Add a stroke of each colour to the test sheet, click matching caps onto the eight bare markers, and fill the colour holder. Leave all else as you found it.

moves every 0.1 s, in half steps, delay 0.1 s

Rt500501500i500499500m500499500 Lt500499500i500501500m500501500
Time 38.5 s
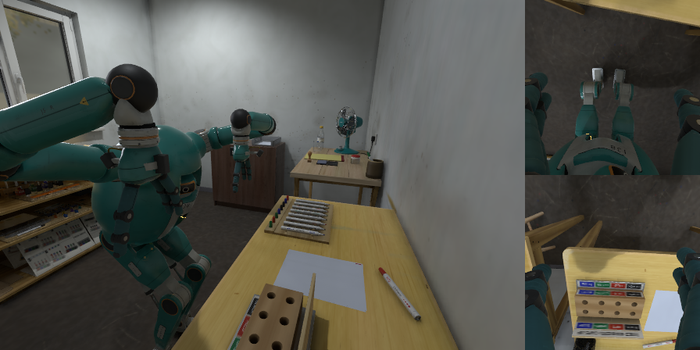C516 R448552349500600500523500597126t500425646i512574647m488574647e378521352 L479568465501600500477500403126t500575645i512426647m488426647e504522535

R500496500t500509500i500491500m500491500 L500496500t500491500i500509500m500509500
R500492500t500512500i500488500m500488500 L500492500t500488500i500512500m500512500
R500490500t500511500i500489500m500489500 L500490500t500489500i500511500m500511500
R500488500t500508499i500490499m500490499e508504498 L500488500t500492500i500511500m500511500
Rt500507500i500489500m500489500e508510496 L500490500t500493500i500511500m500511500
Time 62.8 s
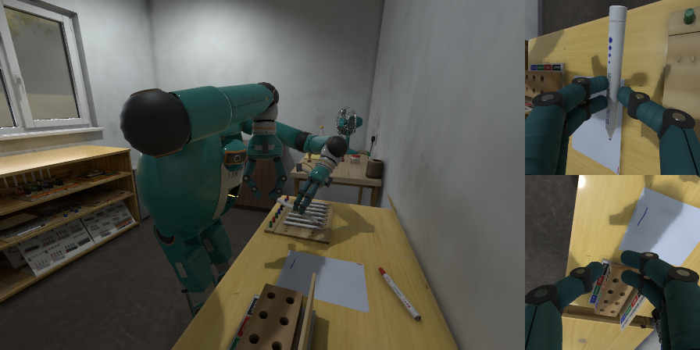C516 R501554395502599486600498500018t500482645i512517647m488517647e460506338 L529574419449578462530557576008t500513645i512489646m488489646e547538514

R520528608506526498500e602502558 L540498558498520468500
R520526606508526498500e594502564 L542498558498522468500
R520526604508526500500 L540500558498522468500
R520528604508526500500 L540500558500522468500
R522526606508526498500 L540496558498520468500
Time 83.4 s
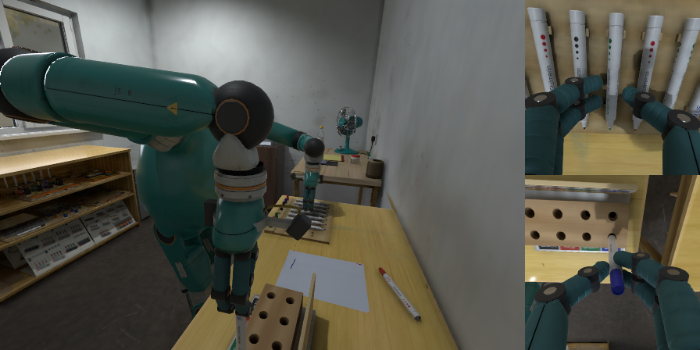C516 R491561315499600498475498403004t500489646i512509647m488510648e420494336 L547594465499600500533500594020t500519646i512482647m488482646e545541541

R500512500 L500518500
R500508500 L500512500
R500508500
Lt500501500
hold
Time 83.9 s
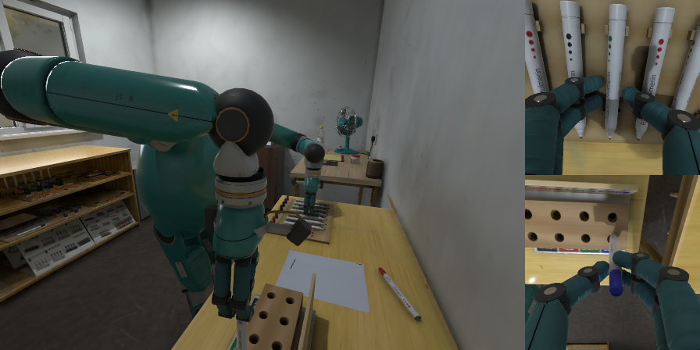C516 R491563315499600498475498403003t500489646i512508646m488510647e421494336 L547598465500600500533500594020t500519646i512482647m488482646e545543540

hold
R500502500
R500500500 Lm500499501
R500496500 Li500499500
R500492500
R502488500t500506498i500498500m500494498 Lm500498501
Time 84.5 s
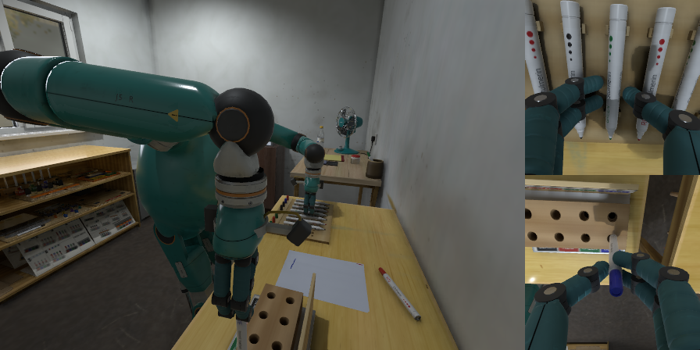C516 R491562315499600498475498403003t500489646i512508646m488509647e421494336 L547598465500600500533500594020t500519645i512483646m488483646e545543540

R502488500t500505498m500495498 Li500498501
hold
hold
Lm500497501
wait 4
Lm500496501
R500502500
R502506500 Li500498501
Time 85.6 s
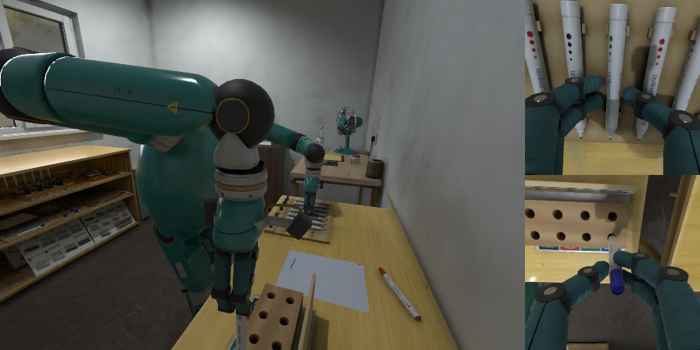C516 R491560315499600498475498403004t500489646i512509647m488510648e421494336 L547598465500600500533500594020t500519645i512482647m488483646e545543540

R502510500
R500512500
R500510500
R500508500
R502506500
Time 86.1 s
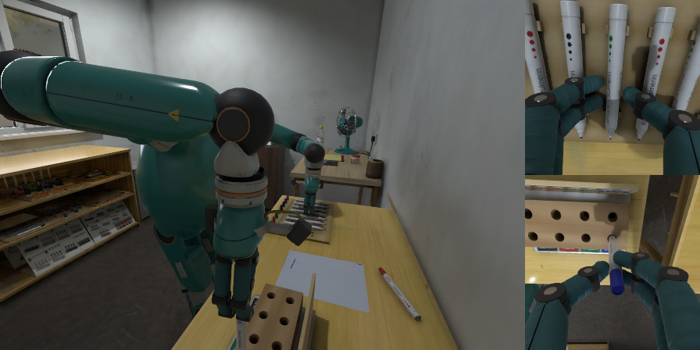C516 R491563315499600498475498403004t500489646i512509647m488510648e421495336 L547598465500600500533500594020t500519645i512482647m488482646e545543540

R500504500 Lm500496502
R500502500
hold
hold
R502504500 Lt500495500i500504500m500503501
R502510500 Li500505500m500505500
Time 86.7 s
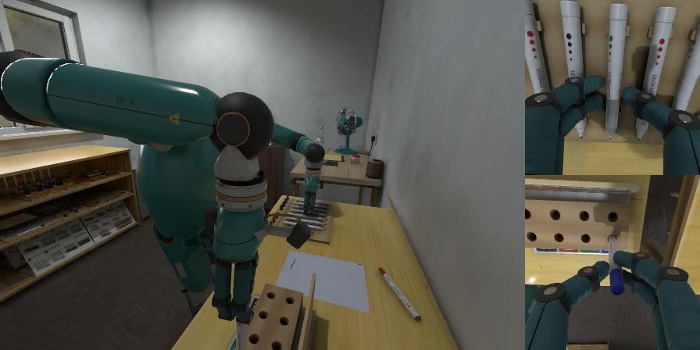C516 R491563315499600498475498403004t500489646i512509647m488510648e421495336 L547598465500600500533500594020t500519646i512482647m488482647e545543541

R502518502 Lt500495500i500506500m500505500
R502522502 Lt500499500i500506500m500506500
R502524502498500500500 Li500506500m500506500
R502522502 Li500501500m500506500
R502518502 Li500502499m500501499
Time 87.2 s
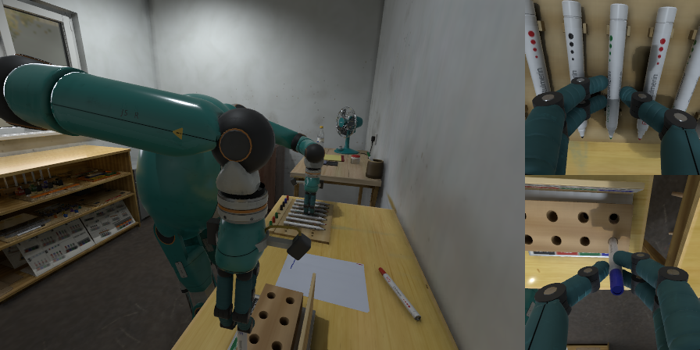C516 R492568316499600498475498403004t500489646i512509647m488510648e421496335 L547598465500600499533501594012t500516646i512488647m488488647e545543540

R502512502i500498499 Lt500488496i500508497m500507497
R502508500t500502498i500500499m500498498 Lt500479490i500515493m500514493
R500506498t500497499i500505500m500503499 Lt500473485i500521490m500520490
Rt500493499i500508500m500507499 Lt500475486
R500498498t500493500i500508500m500507499 L500504502
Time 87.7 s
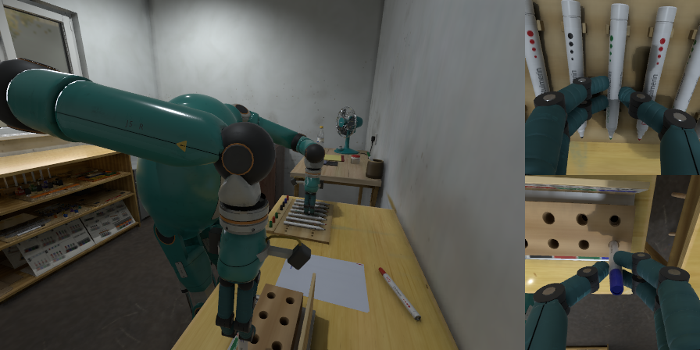C516 R492571316499600498475497403005t500488645i512510646m488511647e422497335 L547598465500600500533500594008t500514645i512489646m488489646e545543540

R500492496i500506500m500506500 Lt500476487
R500486496i500503500m500503500
R500482498i500501500 L500498502
R500480500500500502500 L500488502
R500470500 L500474498
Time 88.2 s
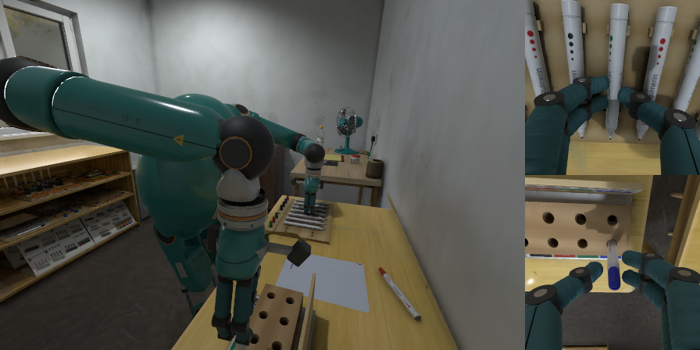C516 R492569315499600498475497403019t500481645i512518646m488518646e421496335 L547598465500600500533500594007t500514645i512489646m488489646e545543541

R500458500 L498464492498500502500
R498452500 L492458480494498510500
R498454500 L486456466492494516500
R500466500 L480458450488492522500
R500480500500500500500 L474462440484490528500
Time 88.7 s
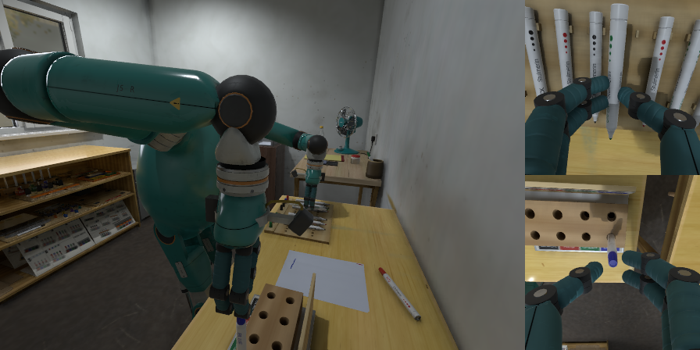C516 R491558315498600497475497403020t500481645i512518646m488518646e421494336 L545589461494600496531506595007t500514645i512489646m488489646e546540538

R500490500 L470468434482488532500
L468474430482488532500
L468484428482488532500
L468492424482488532500
L466500424482488532500
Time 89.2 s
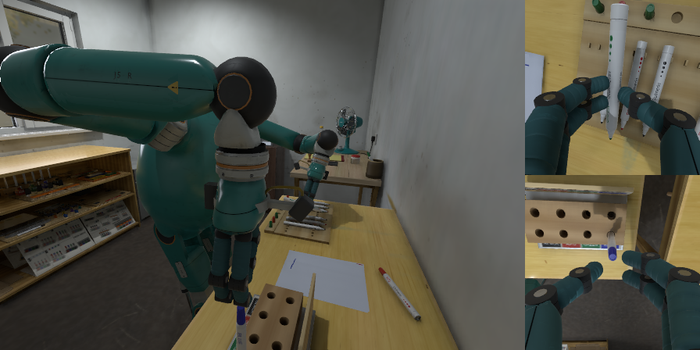C516 R491555315498600497475497403020t500481645i512518646m488518646e420493336 L537580443467592479517527595007t500514645i512489646m488489646e546543528

L466502424482488532500
L466504424482488532500
L464506424480488532500
L464510424480488530500
L466512426482488530500
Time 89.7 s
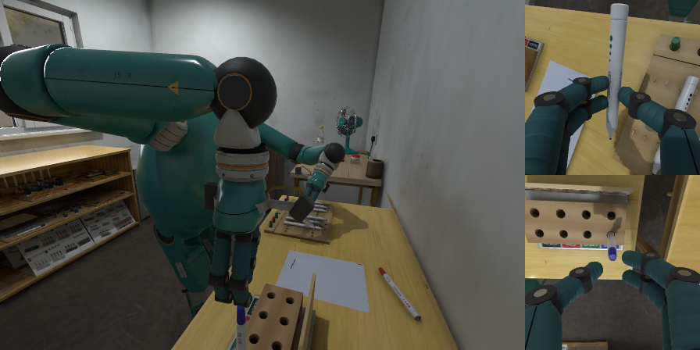C516 R491555315498600497475497403020t500481645i512518646m488518646e420493336 L527580422445574461496544590007t500514645i512489646m488489646e540553516

L468520430482488530500
L470528436484488528500
L476532450486490522500
L482532464490494516500
L490526480494496510500
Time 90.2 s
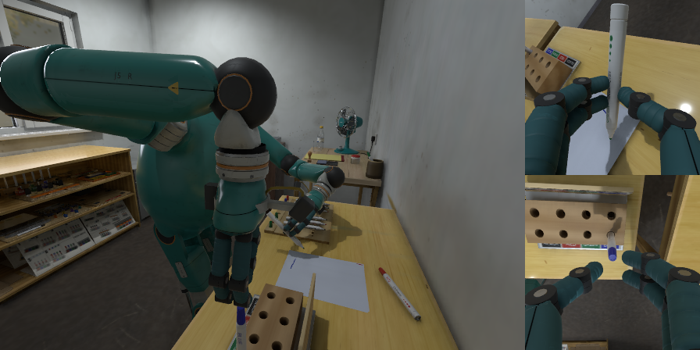C516 R491555315498600497475497403020t500481645i512518646m488518646e420493336 L518585404433551446475553581007t500514645i512489646m488489646e530563506

L494516490
hold
L500504500
hold
hold
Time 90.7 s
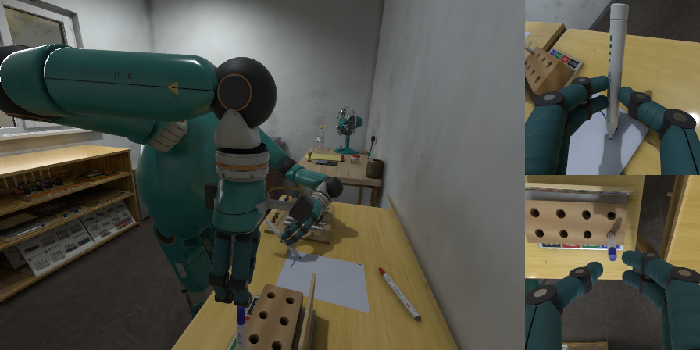C516 R491555315498600497475497403020t500481645i512518646m488518646e420493336 L516589401432546443471554579007t500514645i512489646m488489646e527566504

hold
L500502500
L500504500
L500506500
L500506500
L498506500
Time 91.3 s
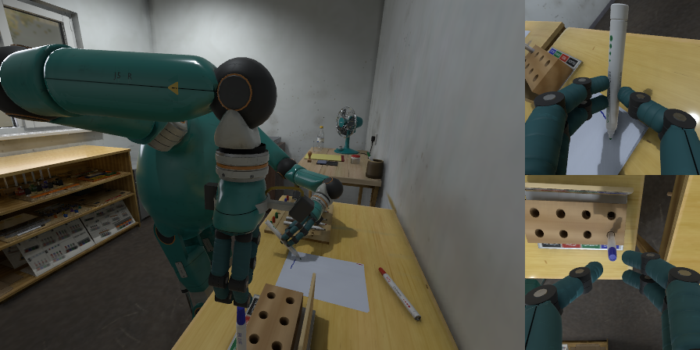C516 R491555315498600497475497403020t500481645i512518646m488518646e420493336 L517590401432546443471554579007t500514645i512489646m488489646e527566504

L498506500
L500506500
L500500500
hold
hold
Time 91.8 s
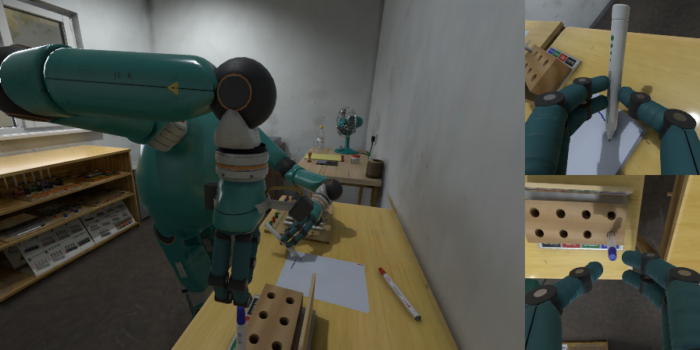C516 R491555315498600497475497403020t500481645i512518646m488518646e420493336 L516591401432546443471554579007t500514645i512490646m488489646e527566504

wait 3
L500500494
L496500486500500502500
L492500478
L492500474
L492500474
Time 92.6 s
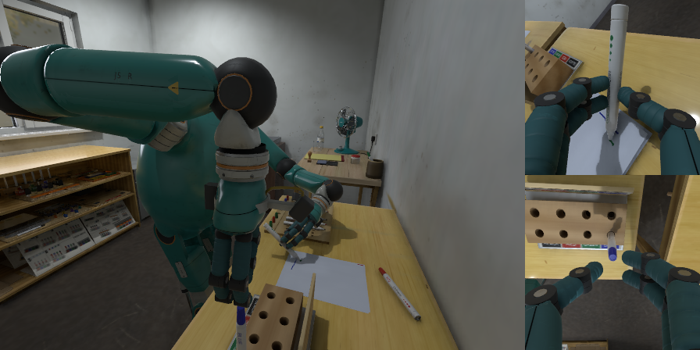C516 R491555315498600497475497403020t500481645i512518646m488518646e420493336 L516591398432546443471554579007t500514645i512489647m488489646e526566501

L492500474t500477488i500521489m500520490
L490500474
L492500476
L492500478
L494498482
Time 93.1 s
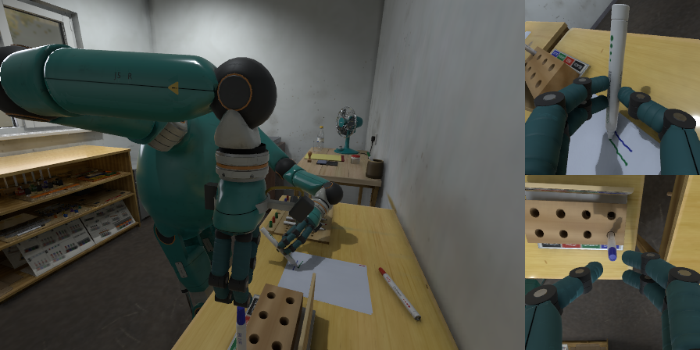C516 R491555315498600497475497403020t500481645i512518646m488518646e420493336 L513591391431546443471554579007t500514645i512490646m488489646e525564494

L496492490
L500486496
L502480500
L502478500
L500484500
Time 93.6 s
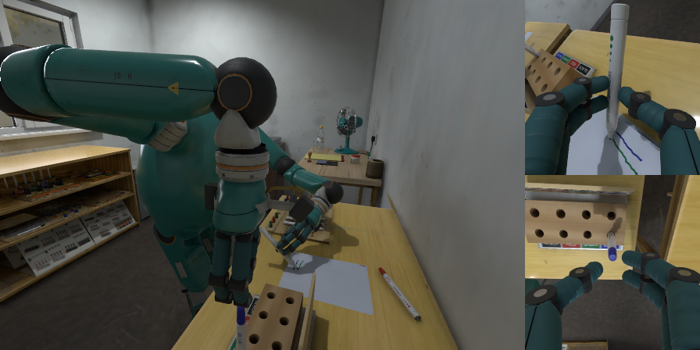C516 R491555315498600497475497403020t500481645i512518646m488518646e420493336 L512588389432546443471554579007t500514645i512490646m488489646e525562492

hold
hold
hold
L500494500
R500500502 L502486502498500498500
R502500514500496500500 L504478504498502496500
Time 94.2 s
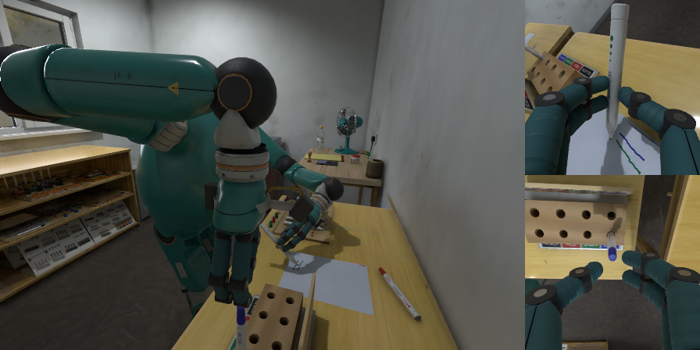C516 R491555315498600497475497403020t500481645i512518646m488518646e420493336 L512586389431546443471554579007t500514645i512490646m488489646e525562493

R502500530500492500500 L508474510500506492500
R504500556500486500500t500504499i500498499m500498499 L514468516500510486500
R506500578500480500500t500501500i500501500m500501500 L522468524498514480500
R510500596500476500500t500503499i500498500m500498500 L526474530498516474500
R510500606502474500500t500499501i500500501m500500501 L528480534498520470500
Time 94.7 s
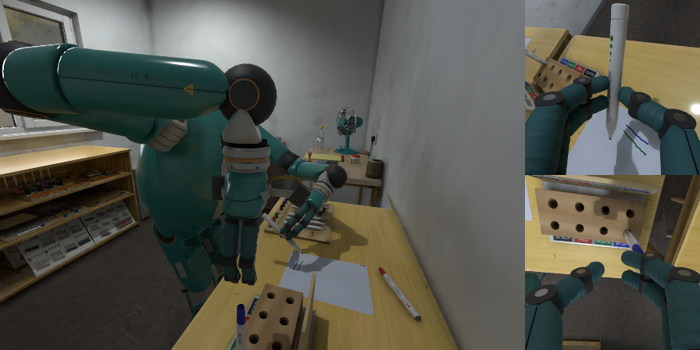C516 R492555326499600497485497401017t500483645i512517646m488517646e419492337 L515578392433552447482557580007t500514645i512490646m488489646e530557494

R510500610502472500500 L528482536498522468500
R510500610502472500500 L530484536498522468500
R512502610502472500500t500499500 L532488538498520466500
R512504610502472502500 L530490538498520468500
R512510608502472502500 L530494538498522468500e524470524
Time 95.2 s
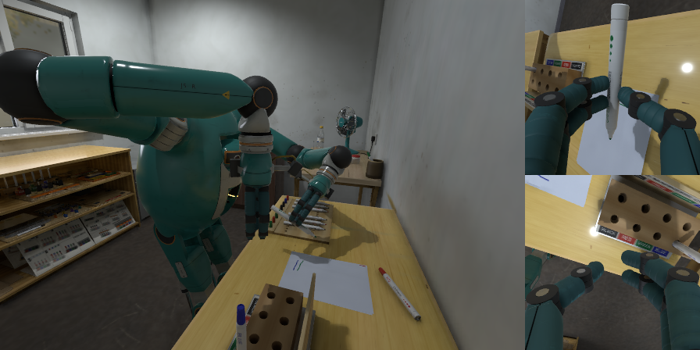C516 R496555356499600497510497401018t500482646i512517647m488517647e425495335 L524574402443570457514560579007t500514645i512490646m488489646e537550498

R512516608502472500500 L532496538498522468500
R512522606502472500500e582542500 L532498540498520468500
R514528606502472500500 L530500540500520468500
R516530608502472500500 L530498538500522468500
R514532606502472500500 L530500538498522468500
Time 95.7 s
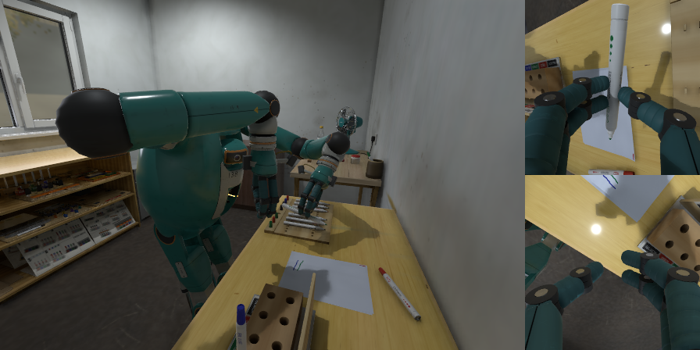C516 R499560385500600498536498407019t500482646i512517647m488517647e446507334 L532574413459584465546552572007t500514645i512490646m488489646e543543505

R514530606502472500500 L530500540498520468500
R514530606502472500500 L530498540498520468500
R514534604502472500500 L530498540498520468500
R514538602502474500500 L530500540498520468500
R514546598502474500500 L530500540498522468500
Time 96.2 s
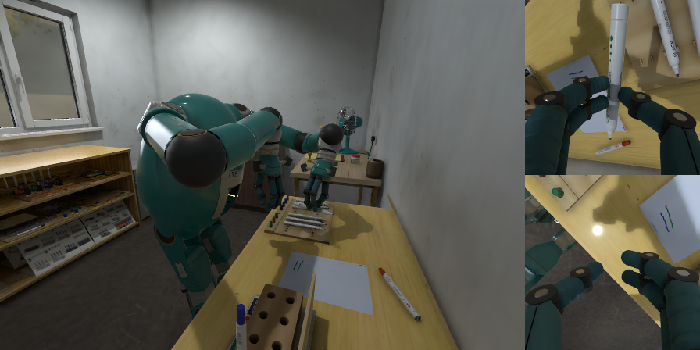C516 R503569413500600499559499419019t500482646i512517647m488517647e475521346 L541574424480593469572535559007t500514645i512490646m488489646e546539514

R512554590502472500500 L530498540498522468500
R510558580502474500500 L528500540498520468500
R508554568502478498500 L526500538498520470500
R506542550502484498500 L524500534498518472500
R504528532502490500500 L520500528500514478500
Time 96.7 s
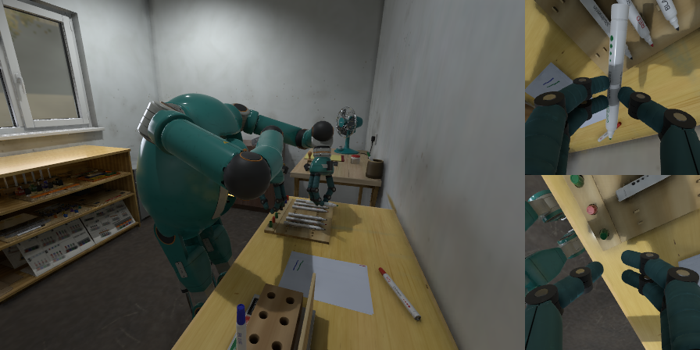C516 R506583436500600499576500435019t500482646i512517647m488517647e492533364 L550574434502595469589512543007t500514645i512490646m488489646e548536526

R502514514 L514500518500510484500
R500504504500498500500 L510500512500506490500
hold
L502500502500502498500
hold
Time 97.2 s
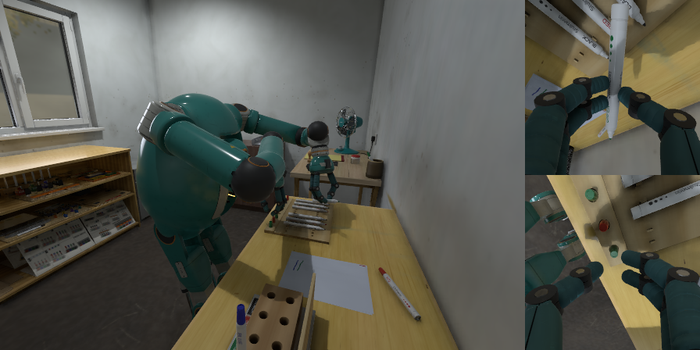C516 R507586440499600500579500439019t500482646i512517647m488517647e494536367 L553574439512594468593500536007t500514645i512490646m488489646e548535532

hold
R500506500
R500512500 L500500500
R500522500
R500528500
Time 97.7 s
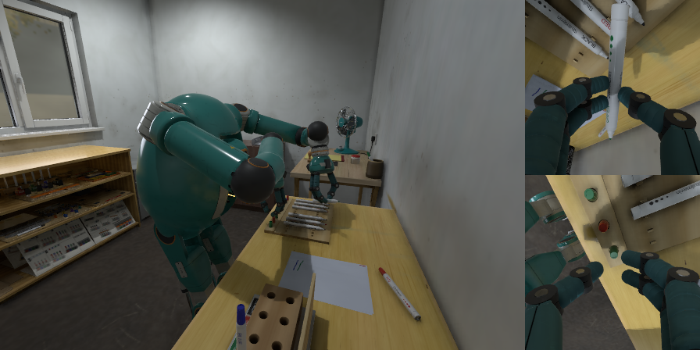C516 R507588440500600500579500439019t500482646i512517647m488517647e494537367 L554574439512594468594500535007t500514645i512490646m488489646e548535532

R500532502
R500532502
R500528500
R500522500
R500514500
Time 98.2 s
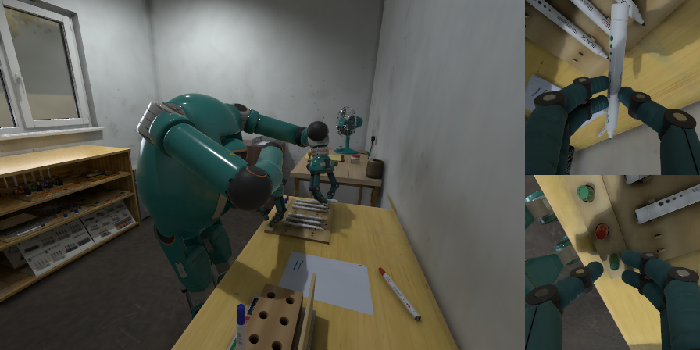C516 R507596440499600500579500439019t500482646i512517647m488517647e492541368 L554574439512594468594500535007t500514645i512490646m488489646e548535532

R500510500
hold
hold
Rt500504500i500495500m500495500
Rt500505500
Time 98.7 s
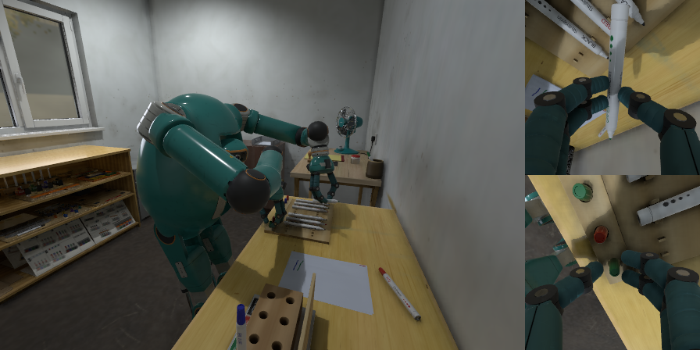C516 R507598440499600500579500439019t500482646i512517647m488517647e491542368 L554574439512594468594500535007t500514645i512490646m488489646e548535532

Rt500505500i500494500m500494500
Rt500505500i500494500m500494500
Rt500505500i500494500m500494500
Rt500505500i500494500m500494500
Rt500503500i500495500m500497500
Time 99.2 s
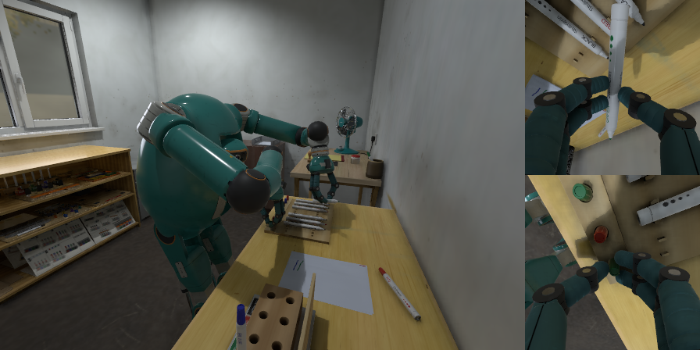C516 R507598440500600500579500439006t500488646i512510647m488510647e491542368 L554574439512594468594500535007t500514645i512490646m488489646e548535532

Rt500503498i500498498m500497498
Rm500497498
Rt500505498i500497499m500494498
hold
hold
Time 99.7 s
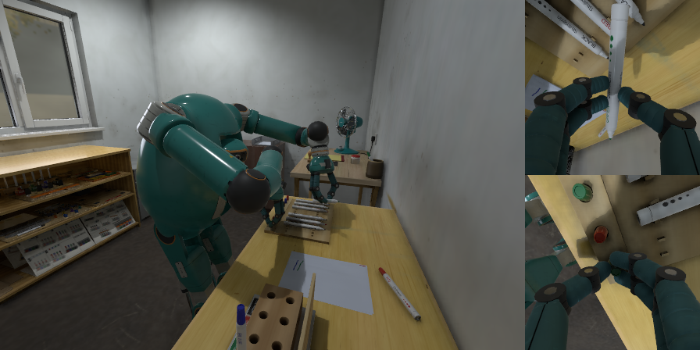C516 R507598440500600500579500439000t500490645i512506645m488509647e491542368 L554574439512594468594500535007t500514645i512490646m488489646e548535532

R500496500 L498500496496500500500
R500490500 L494502490492502498500
R500480498 L488502484486506496500
R498466496502504500500 L482504478480508496500
R496450488504508502500e502470482 L476506470474510496500
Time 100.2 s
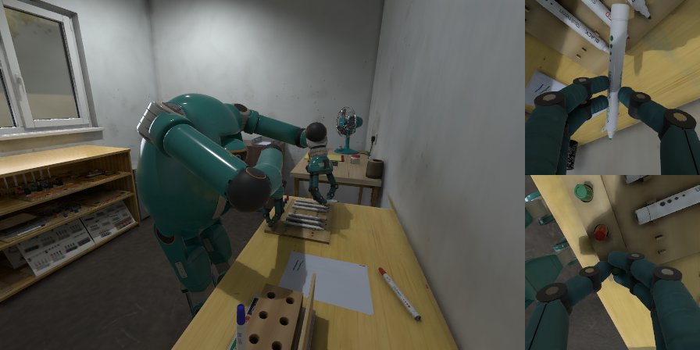C516 R507596440500600500579500439000t500491646i512504646m488508648e492541367 L552574437513592462594501533007t500514645i512490646m488489646e548536533

R494438478506514502500 L474506462468512494500
R494426466508522504500 L470506458464512494500
R494420456510528504500 L470504458464512492500
R498424446510532506500 L468508458464514492500
R506430438512534508500 L468512458464514494500
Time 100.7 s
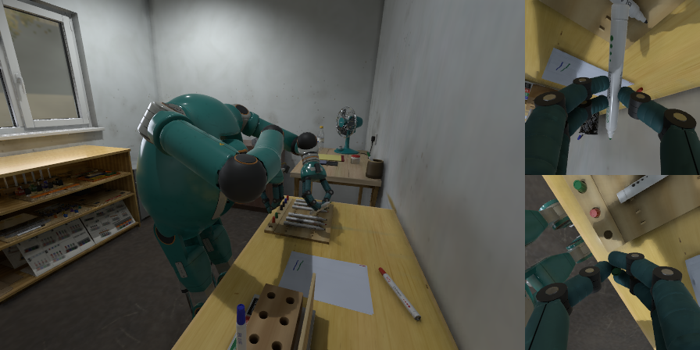C516 R506580435498600505570505429000t500491646i512504646m488508648e488532358 L546575428512579439597504524007t500514645i512490646m488489646e543547537

R516438432512534508500 L470512458464514494500
R526446426512536506500 L472514458464514492500
R534452420514536506500 L472516458466512492500
R542458418514536506500 L472518460468512494500
R550468424512534506500 L476520468472510494500
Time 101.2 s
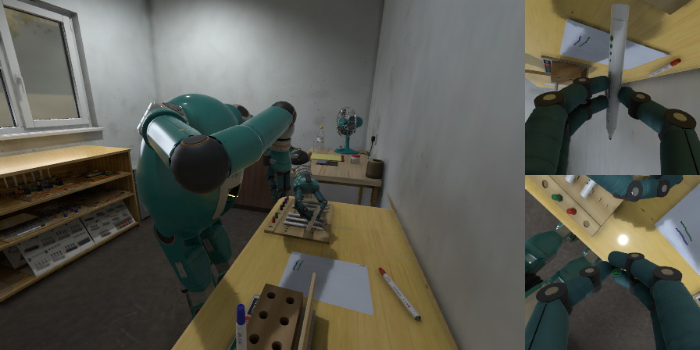C516 R510562415497598519541519411000t500491646i512504646m488508648e471522344 L537578414506551414600503509007t500514645i512490646m488489646e535561539

R558478434512534506500 L482522476476508496500
R564490450512534506500 L488522484484506498500
R564500462510530506500 L492520490490504498500
R556508476508524504500 L496518494
R544512488506518502500 L500514498
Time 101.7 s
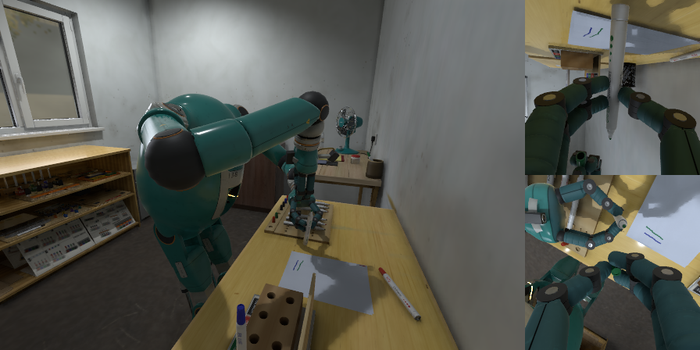C516 R526557399499595531510531406000t500491645i512504646m488508648e466520341 L532583408501534406600500501007t500514645i512490646m488489646e530567539

R528512496502512500500
R514510500
R506506500
hold
hold
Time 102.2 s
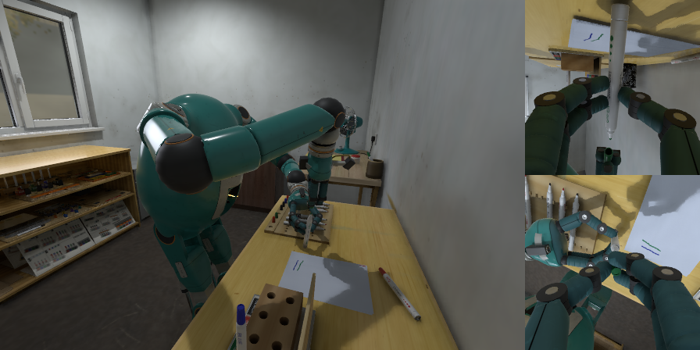C516 R533559397501594534501534406000t500491645i512504646m488508648e469521342 L532584408501534406600500501007t500514645i512490646m488489646e529568538

hold
R500502502
R500506504498500500500
R500510506496500500500
R500512506496500500500
R500516506496500500500
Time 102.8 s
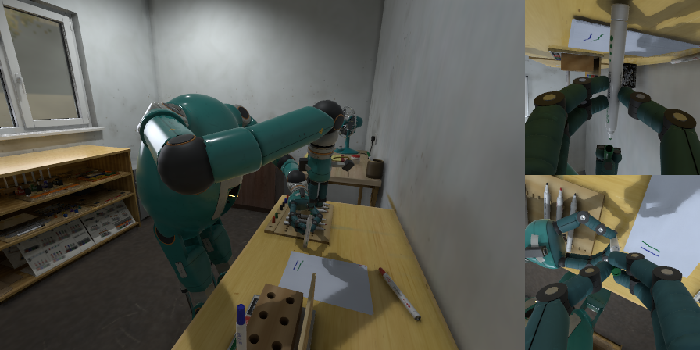C516 R533561398501595532501532405000t500491645i512504646m488508648e469522342 L532584408501534406600500501007t500514645i512490646m488489646e529568538

R500520506496500500500
R500522508
R500522508498500500500
R500520508
R502516508
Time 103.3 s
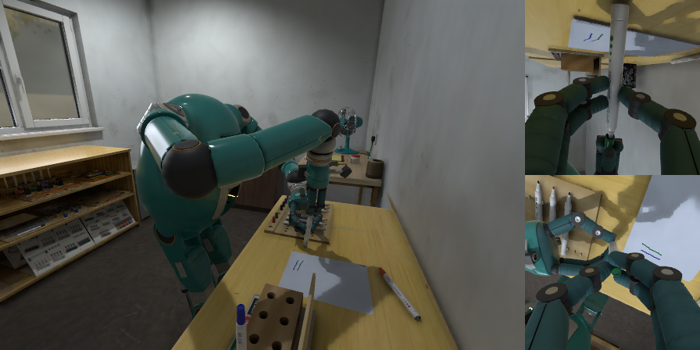C516 R533566400501596529501529404000t500491645i512504646m488508648e470524343 L532584408501534406600500501007t500514645i512490646m488489646e529568538

R502512504 Lt500478489i500522488
R500508502
hold
hold
hold
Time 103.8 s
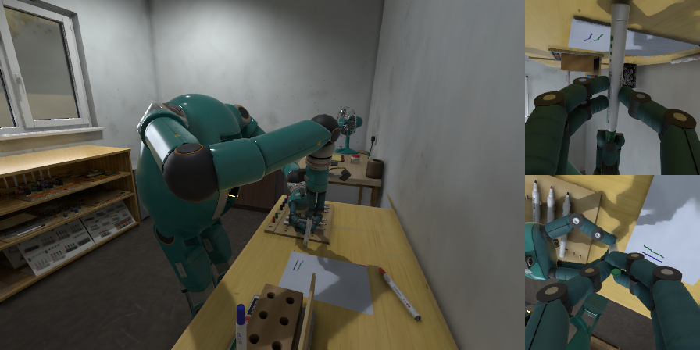C516 R533569401501596529502529404000t500491645i512504646m488508648e471526344 L532584408501534406600500501007t500514645i512490646m488489646e529568538

Rt500502500m500497499
Rt500499500i500500501m500499500
Rt500498500i500502500m500502500
Rt500497500i500503500m500503500
Rt500496500i500505500m500504500
Rt500493500i500512500m500509499
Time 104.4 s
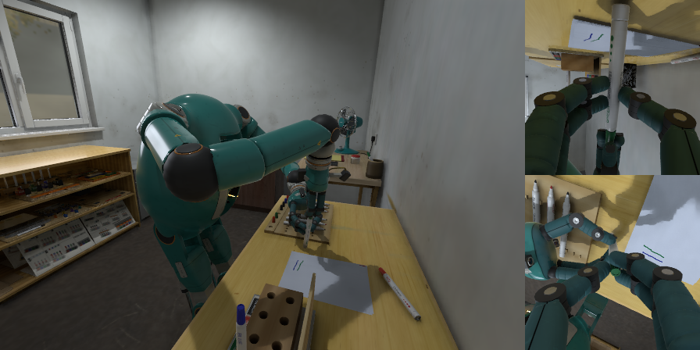C516 R533569401501596529501529404002t500489646i512505646m488510648e471525344 L532584408501534406600500501007t500514645i512490646m488489646e529568538

Ri500514500m500509499
Ri500514500m500508499
Ri500506500m500503499
Ri500500501m500499500
R500504502t500495499i500502500m500503500
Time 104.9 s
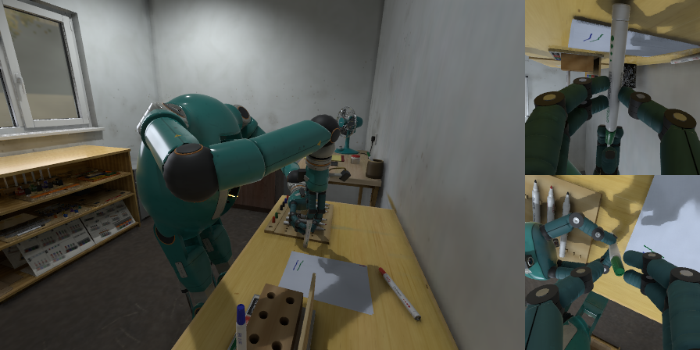C516 R533569401501596529502529404020t500482646i512519646m488519647e471526344 L532584408501534406600500501007t500514645i512490646m488489646e529568538

R502512502502500500500m500503500
R502524504504500500500t500496500i500503500
R502538508506500500500
R502550514506500500500
R502558518506500500500
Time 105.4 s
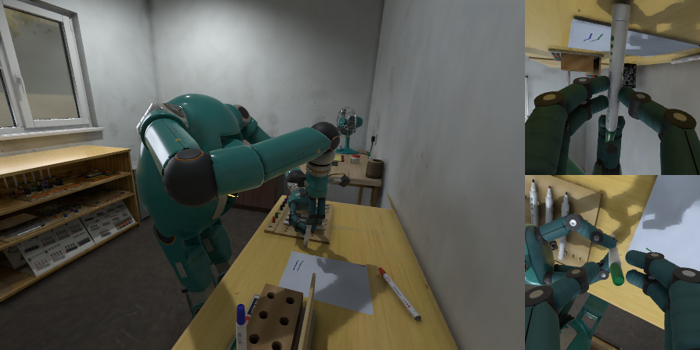C516 R533572402501595531501531405027t500477645i512521646m488522646e470529344 L532584408501534406600500501007t500514645i512490646m488489646e529568538

R500560520
R500556518
R500544516
R500532512
R500522508e502506504
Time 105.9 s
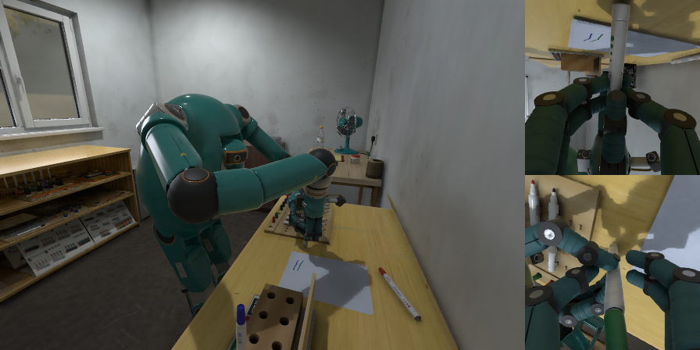C516 R533587407501594534501534406028t500477646i512522647m488522646e470537347 L532584408501534406600500501007t500514645i512490646m488489646e529568538

R500518506e502502502
R500518506
R498522508
R498524508
R496526508
